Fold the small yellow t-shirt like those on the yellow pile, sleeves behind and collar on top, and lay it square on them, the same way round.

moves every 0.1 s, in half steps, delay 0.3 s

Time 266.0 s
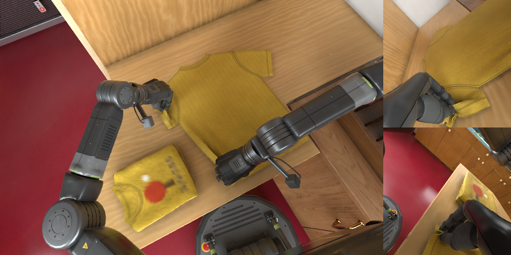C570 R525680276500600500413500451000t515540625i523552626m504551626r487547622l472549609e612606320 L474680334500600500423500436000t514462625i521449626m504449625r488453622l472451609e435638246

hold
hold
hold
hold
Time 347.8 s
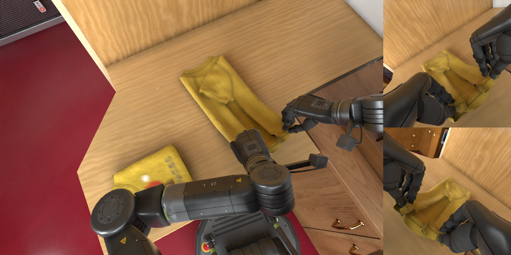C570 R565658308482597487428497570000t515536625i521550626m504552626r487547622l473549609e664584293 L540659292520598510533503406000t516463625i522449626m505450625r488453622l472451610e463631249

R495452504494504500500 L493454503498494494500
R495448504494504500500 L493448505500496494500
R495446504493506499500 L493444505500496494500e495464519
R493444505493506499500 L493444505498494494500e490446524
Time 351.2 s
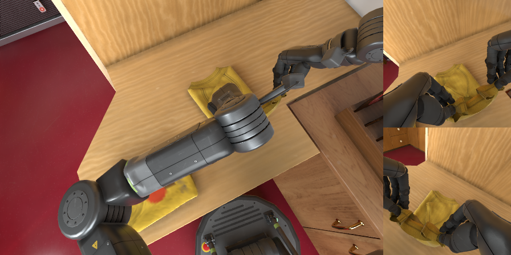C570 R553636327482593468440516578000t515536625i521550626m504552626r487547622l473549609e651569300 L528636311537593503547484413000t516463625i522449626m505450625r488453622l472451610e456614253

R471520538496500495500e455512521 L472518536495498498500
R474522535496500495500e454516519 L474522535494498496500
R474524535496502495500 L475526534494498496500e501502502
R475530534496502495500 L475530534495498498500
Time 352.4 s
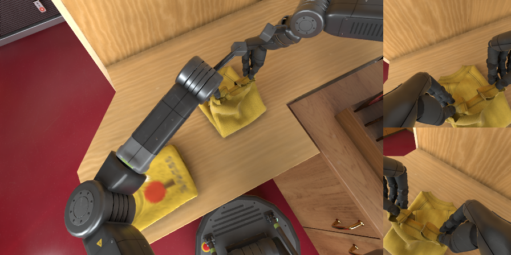C570 R538653348490590458443530577000t515536625i521550626m504551626r487547622l473549609e624580311 L513653332542590492547471417000t516463625i522449626m505450625r488453622l472451610e457617252

R482540525497500497500 L482540525497500497500
R484542524498500496500 L481542523497500497500
R483542522498500496500 L485542521497500497500
R486542519497500497500 L484540520497500499500
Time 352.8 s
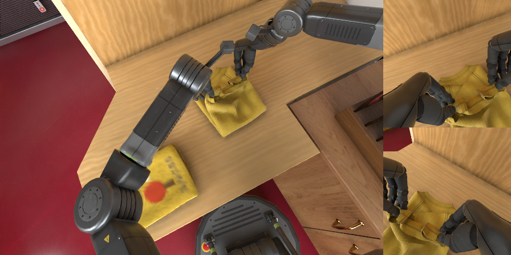C570 R534661354492589455444533576000t515536625i521550626m504551626r487547622l473549609e615587313 L509661338544589490547467418000t516463625i522449626m505450625r488453622l472451610e460620254

R489536515497500497500 L487534516497500499500
R491528510 L490528513497498499500
R494518507499502498500 L494520507
R495512504 L497512503
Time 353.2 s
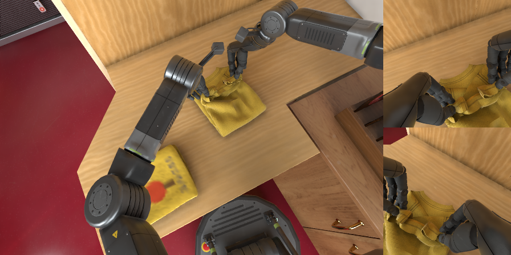C570 R531670358494588453445537575000t515536625i521550626m504551626r487547622l473549609e605595312 L506670342545588487547464419000t516463625i523449626m505450625r488453622l472451610e463622255

L498504501500500500500
hold
hold
hold
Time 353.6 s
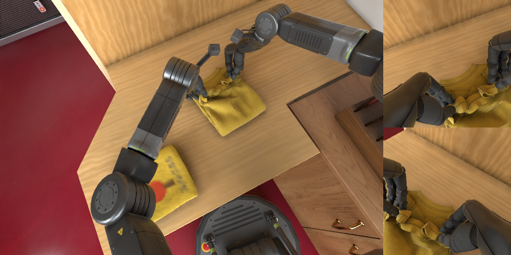C570 R530674360495587452445538575000t515536625i521550626m504551626r487547622l473549609e599600311 L505674344546588486547463420000t516463625i523449626m505450625r488453622l472451610e466623256

hold
R503498497
hold
R504496498 L502498499
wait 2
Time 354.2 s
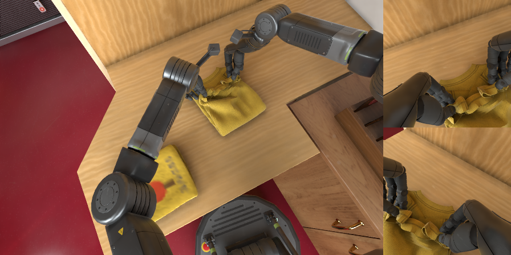C570 R530674360495588452446538575000t515536625i521550626m504551626r487547622l473549609e599600311 L505674344546588486547463420000t516463625i523449626m505450625r488453622l472451610e466623256

hold
R500498500 L497498499
R497500503499498498500 L494498502
R494500507 L492498506497500499500
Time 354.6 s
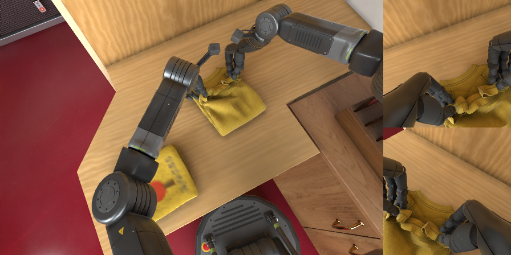C570 R530674360495588452446538575000t515536625i521550626m504551626r487547622l473549609e599600311 L505674344546588486547463420000t516463625i523449626m505450625r488453622l472451610e466623256

R493500509 L492500506
R495500509 L492500506
R496500506 L493500505
R501498502500500500500 L496498502500500500500
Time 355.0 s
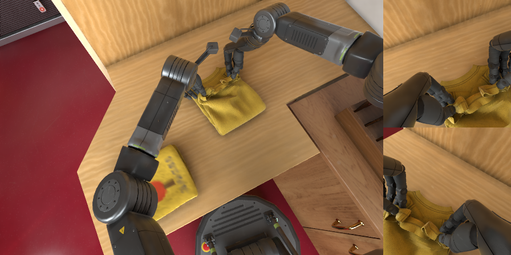C570 R530674362496587451445539574000t515536625i521550626m504551626r487547622l473549609e596602310 L504674345546587485547462420000t516463625i523449626m505450625r488453622l472451610e467623257

hold
hold
R501498497
hold
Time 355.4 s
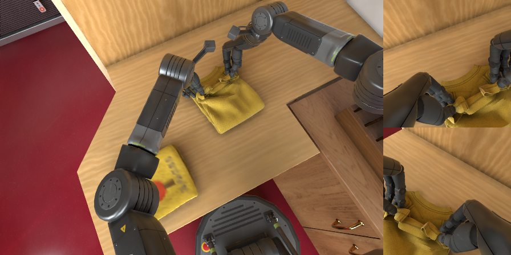C570 R529674363496587451445539574000t515536625i521550626m504551626r487547622l473549609e591603309 L503674346547587485546461420000t516463625i523449626m505450625r488453622l472451610e468622258

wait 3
Rt503530486i498484493m500493496r500502500l499502500 Lt502471487i497516493m500506496r500498500l500498500
R501494497t502515493i500499499m500503498r499510501l498507501 L500496500t500486494i498503498m499497499r499493500l499492501
R501492497t500495499i499513501m500509499r500519500l498519501 L500494500t499506499i499488500m499485500r499482501l499481501
R501492497501500502500t499486500i498518500m500514500r499520500l500521500 L500492500503500501500t499515500i501485499m500481500r500480501l500480500
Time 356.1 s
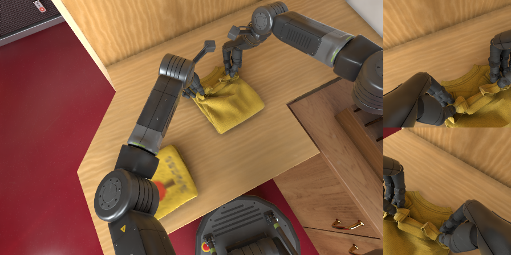C570 R529675363496587451445539574000t515536625i521550626m504551626r487547622l473549609e591603309 L503674346547587485547461420000t516463625i523449626m505450625r488453622l472451610e467622258

R501492497504500505500t499482501i498516499m500514500r501514500 L500492500506500504500t499517501i500484500m500483500r501487500l501488499
R500492500507502506500t500488501m500511501r501507500 L500492500509500505500i500489499m500491500r501492499l501494499
R499492503509502507500t500496500i500504499m500505500l501503499e522488506 L499494503511500506500t500504500i500495500m500498500l501496499e491496495
R498494505512500508500 L495494504512502508500i500499500r500497500
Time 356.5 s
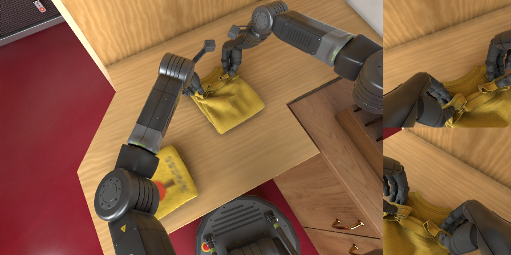C570 R529674363496587451445539574011t515534624i521560626m504560625r487563622l471565610e591603309 L503674346546587485547462420012t515466624i521440626m504438625r487438622l471435611e467622258

R492492508515498511500t500501500 L490494508515502509500t500499500
R491494510516496513500 L491494510516504508500
R489492511516496513500 L492492512517502510500
R494490511515498511500 L492490512517502510500
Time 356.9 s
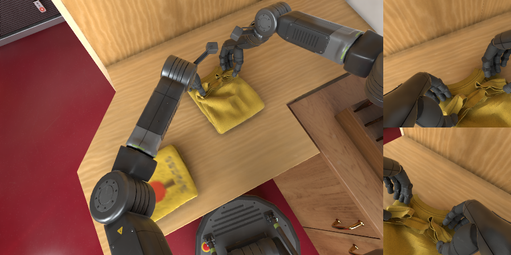C570 R528673365491590457444532577032t515523624i521570625m504570625r488570622l472572609e597601310 L502673348543590491548469418032t515477624i521430625m504430625r488430621l473428609e465622257

R495484509514498512500 L493486509516502508500
R498480505514498512500 L493480505514504507500
R502474499510496509500 L498474496512504508500
R506470493509494507500 L502470490511506506500
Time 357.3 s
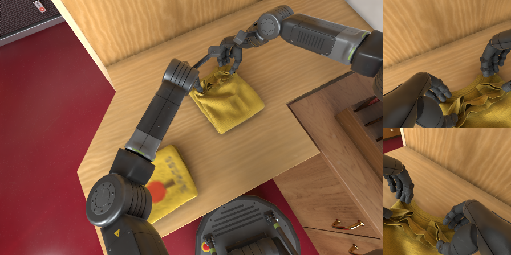C570 R526672368485593466440518578032t515524625i521570625m504570625r488570622l473573609e601601311 L500672351537593501548482414031t515477625i521430626m504430625r488430622l473428609e464622255

R510468487508494508500 L506470484510506504500
R512472482508496508500 L507472482509504505500
R514476481508498508500 L511478480509502505500
R513484484507498506500e532478499 L510484483508502503500
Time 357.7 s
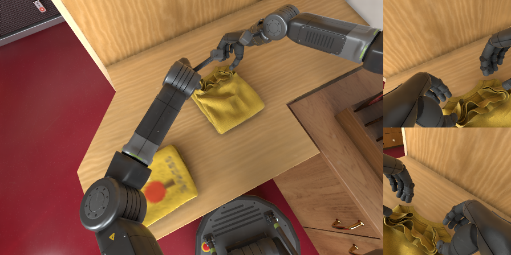C570 R526668369480594473437509577032t515524625i521570625m504570625r488570622l473573609e607598312 L499668351532594508546492411031t515476625i521430626m504430625r488430622l473428609e461622253

Re514486498
R502496495 L502494495503500501500
R498498496500500500500
hold
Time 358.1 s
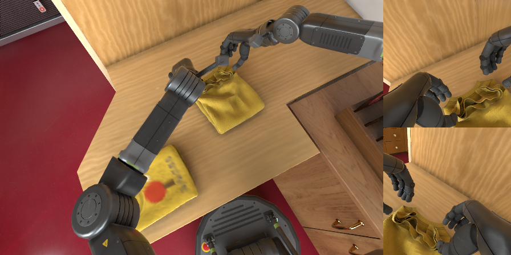C570 R528664366476595478435501576032t515524625i521570625m504570625r488570622l473573609e615594312 L501664348530595513544499410031t515476625i521430626m504430625r488430622l473428609e458622250

hold
R503512486512500503500 L511512495507502510500
R505526476524498505500 L522526491514504518500
R508536473526498511500 L523538488519502518500
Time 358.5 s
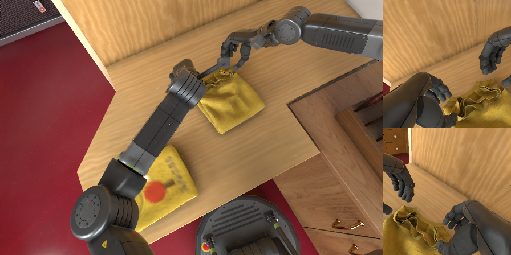C570 R528663366476595478435501576032t515524625i521570625m504570625r488570622l473573609e616593312 L501663348529595514544500410031t515476625i521430626m504430625r488430622l473428609e458622250

R507534480521498515500e514502498 L514536487521500513500e502530484
R505532485514500513500e516524497 L507534491517500510500
R502530490508500510500e516538496 L503530492513500505500
R501520497504500505500 L501522497
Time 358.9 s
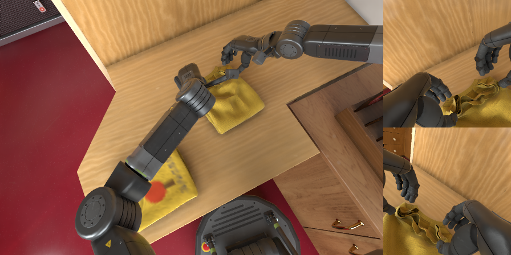C570 R529668363473596490435489575032t515524625i521570625m504570625r488570622l473573609e619591312 L504668347521596521542510410031t515476625i521430626m504430625r488430622l473427609e459626249

R498514501 L498512501503500501500
R493506505 L494506507
R491502510e477496503 L491502510
R491496515 L490498513
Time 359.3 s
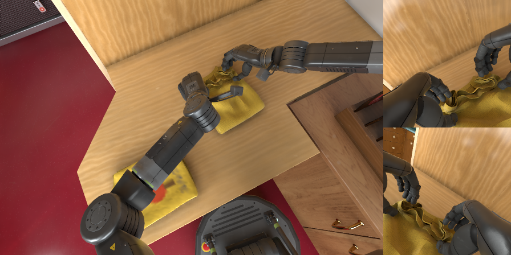C570 R530674362466594496436480574032t515524625i521570625m504570625r488570622l473573609e621596312 L505674346517594530542520412031t515476625i521430626m504430625r488430622l473427609e459630246

R491496515 L489494515
R490492517e483510501 L489492515499500498500
R492492516498500496500 L489492515497500499500
R492490516497500497500 L489490515495500498500
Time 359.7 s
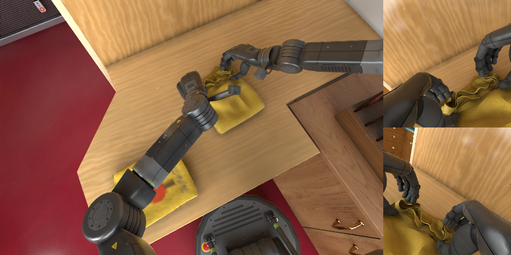C570 R528675364466594497436479574032t515524625i521570625m504570625r488570622l473573609e618596312 L503675348516594530542521411031t515476625i521430626m504430625r488430622l473427609e460630247

R491490515497500497500 L487490516
R493494518497500497500 L485492515497500497500
R491492521497500497500 L485492515497500497500
R493496520496500495500 L483494516495500498500
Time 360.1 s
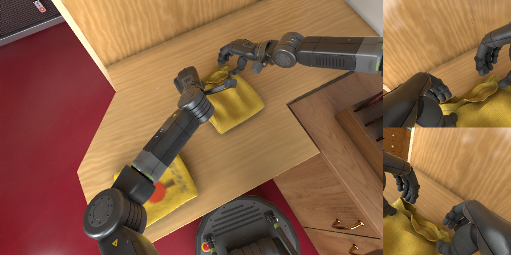C570 R526674368467594496435481574032t515524625i521570625m504570625r488570622l473573609e615598312 L501674352517594528542519411031t515476625i521430626m504430625r488430622l473427609e461629249

R493496520 L483496516495500498500
R491498521498500496500 L483500516
R492502523497502497500 L484500518497500499500
R491504521497502497500 L484504518495500498500
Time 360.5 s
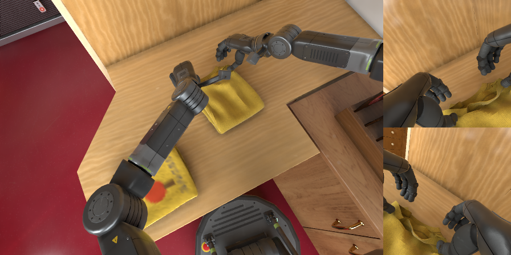C570 R525673372470595493435485574032t515524625i521570625m504570625r488570622l473573609e612603312 L498673355519595525542515411031t515476625i521430626m504430625r488430622l473427609e461626251

R491506521497500497500 L483504516
R493504518497500497500 L487504514497500497500
R492500516497500497500 L488502514497500497500e511486517
R497494512 L489494511497500499500
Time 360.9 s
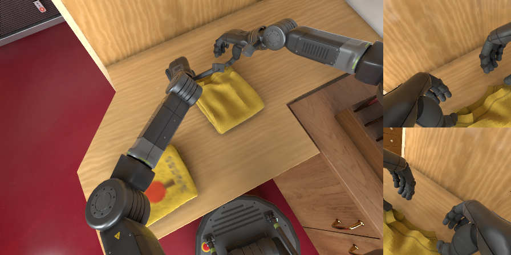C570 R523674377471595491435488575032t515524625i521570625m504570625r488570622l473573609e606607310 L495674359520595522542512410031t515476625i521430626m504430625r488430622l473427609e463625253

R497486508499500498500 L492486508
R501474502 L498476501
R502464495 L502466495
R508458488 L505458487
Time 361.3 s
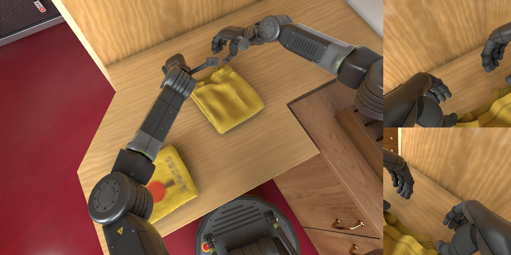C570 R522675380473596488434491575032t515524625i521570625m504570625r488570622l473573609e596610308 L492675362522596520542509410031t515476625i521430626m504430625r488430622l473427609e465622256

R510452483 L510454483
R512450477e547454515 L511452480
R513456475 L513456479
R509472481 L508472484
